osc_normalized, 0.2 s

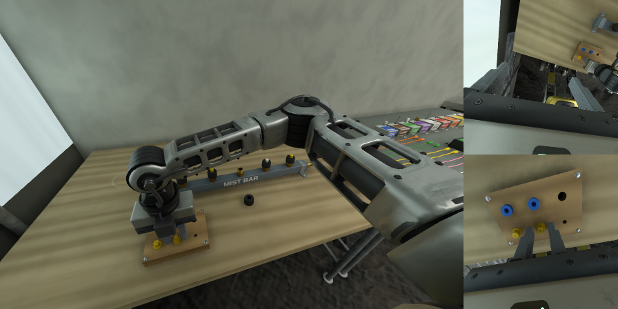R 353 28 45, 0 0 -100, -8 -100 0, 26. L 380 299 373, 0 0 -100, 0 -100 0, 110. Base. Head -20 34. Camera 123 -30 416, 77 -28 -57, -34 -94 0

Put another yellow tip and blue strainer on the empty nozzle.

[-0.001, 0.004, -0.014, 0.000, 0.000, 0.000, 0.52, 0.000, 0.000, 0.000, 0.000, 0.000, 0.000, -1.00, 0.000, 0.000, 0.000, 0.000, 0.000]
